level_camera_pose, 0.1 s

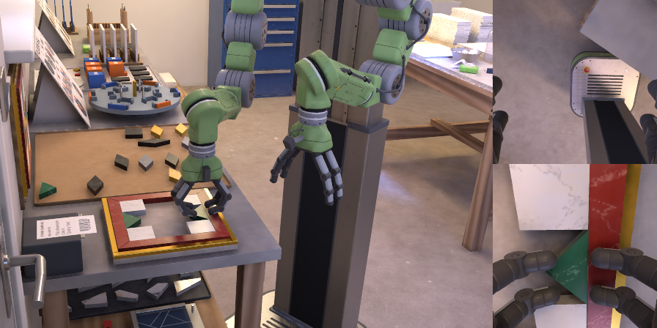R -76 652 1206, 0 100 0, 95 0 31, 26, tips 18 -22 130, 18 21 130, -18 20 130, -18 -21 131. L 156 545 1152, 0 100 0, -76 0 65, 126, tips 18 74 147, 18 -74 147, -18 -74 147, -18 74 147. Base. Camera 682, 2 40 92, 100 -5 0
R481663552500600500595500531026t500500500i500500500m500500500r500500500 L539636538500600500424500565126t500500500i500500500m500500500r500500500 B500500500

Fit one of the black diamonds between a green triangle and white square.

R481662552500600500595500531026
